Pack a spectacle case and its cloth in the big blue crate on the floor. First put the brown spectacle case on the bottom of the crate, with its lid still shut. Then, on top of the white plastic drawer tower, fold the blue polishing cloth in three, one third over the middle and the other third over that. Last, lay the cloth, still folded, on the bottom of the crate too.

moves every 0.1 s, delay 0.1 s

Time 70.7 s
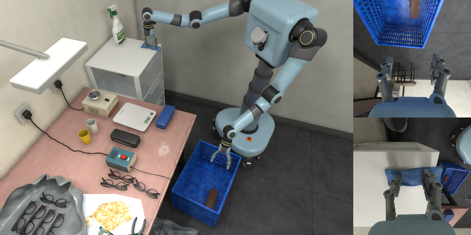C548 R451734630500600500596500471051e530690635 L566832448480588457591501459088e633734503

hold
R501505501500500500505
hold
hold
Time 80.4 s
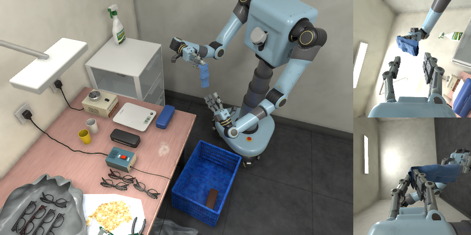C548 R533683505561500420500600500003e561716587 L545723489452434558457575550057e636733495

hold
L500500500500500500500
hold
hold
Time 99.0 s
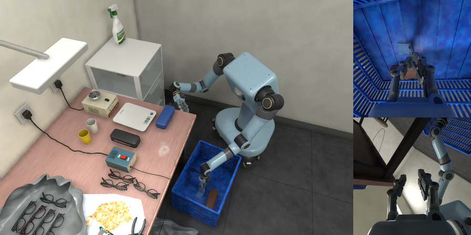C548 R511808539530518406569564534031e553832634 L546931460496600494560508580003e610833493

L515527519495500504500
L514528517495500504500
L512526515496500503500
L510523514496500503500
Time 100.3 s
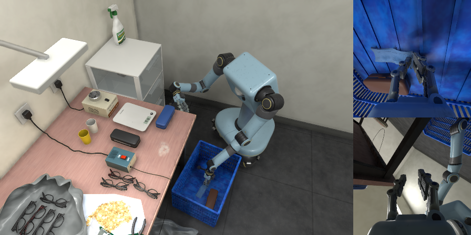C548 R511809539529518406569564534031e553832634 L556951473488598483559521578006e613836501

L509493512508500495525
L505480508506500496500
L502466501504500497500
L498455493
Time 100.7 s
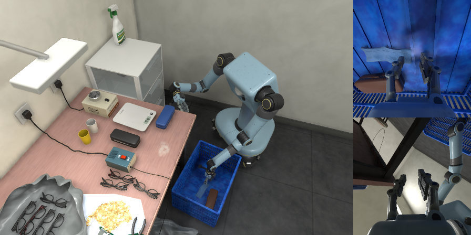C548 R511809539530518406569564534031e553832634 L559946477495600493560509579040e618837504

L497450487500500500500
L498449482499500501500
L501450479498500501503
L502451477
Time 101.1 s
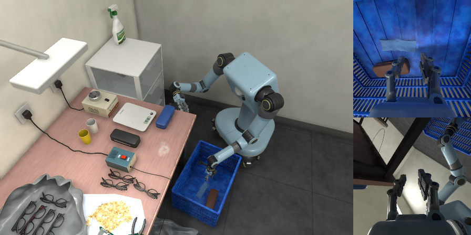C548 R511808539530518406569564534031e553832634 L558926472495600494560508579040e628840508

L501453478499500500504
L501464483499500500500
L501477489
L500489494499500500500
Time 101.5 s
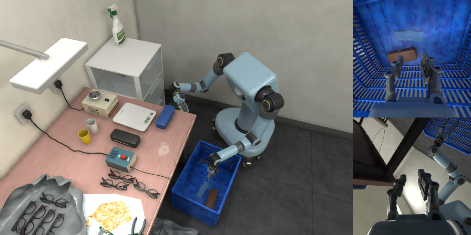C548 R511808539530518406569564534031e553832634 L559907464494599492560510579044e632840505

hold
hold
hold
hold
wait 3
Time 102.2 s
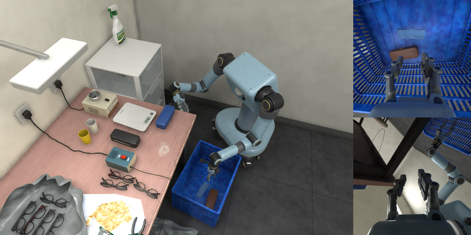C548 R511809539529518406569564534031e553832634 L559904462494599491560511579044e633840504

L501499500
hold
hold
hold
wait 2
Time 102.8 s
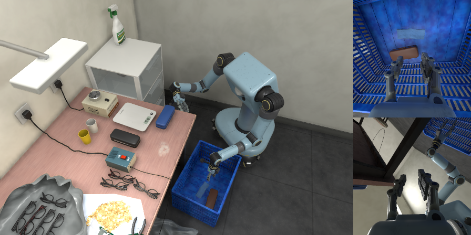C548 R511809539529518406569564534031e553832634 L559904462494599491560511579044e633840504

hold
hold
hold
hold
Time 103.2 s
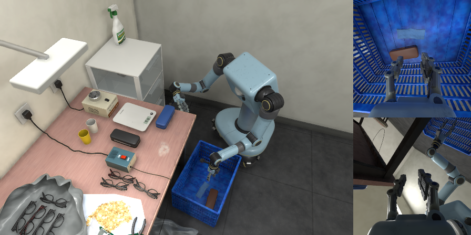C548 R511809539529518406569564534031e553832634 L559904462494599491560511579044e633840504

done
